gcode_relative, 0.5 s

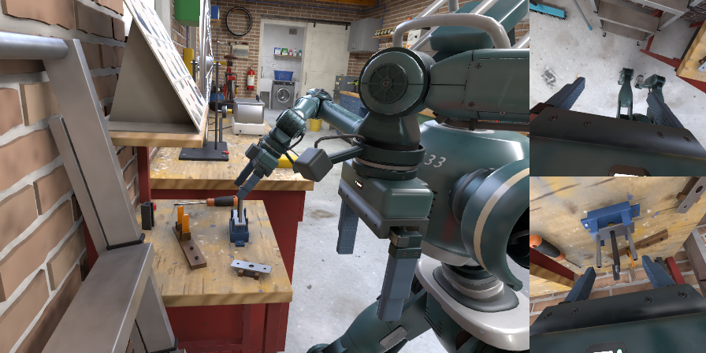R 426 -241 136, 57 1 -82, -1 100 0, 82. L 320 266 227, 0 0 -100, 0 -100 0, 110. Base. Camera 491 575 444, -15 -94 -32, -99 13 6

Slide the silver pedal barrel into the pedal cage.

T1 G91 G1 X60.7 Y7.0 Z-13.5 A4.3 B-4.9 C16.6 S42.2
